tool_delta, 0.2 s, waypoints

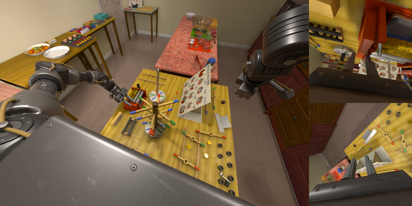R 392 339 304, 42 86 28, -60 49 -63, 26. L -186 656 479, 66 71 -24, 33 0 94, 30. Base. Head 22 54. Camera 758, 0 81 59, 100 0 0

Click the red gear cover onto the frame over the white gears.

R501500500500499500500 L500500500500500500470 B500500500 E500500
